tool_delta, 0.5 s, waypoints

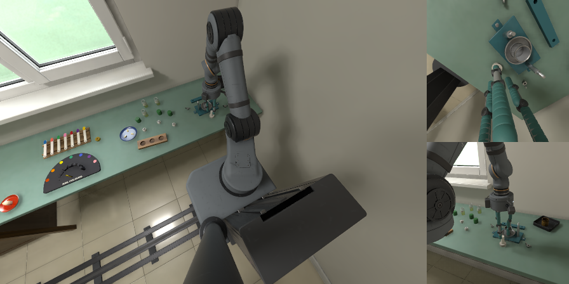R -10 724 582, 0 100 -1, -44 1 90, 38. Base. Camera 800, 0 90 44, 100 0 0

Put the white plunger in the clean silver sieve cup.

R500500520500500500488 B500500500
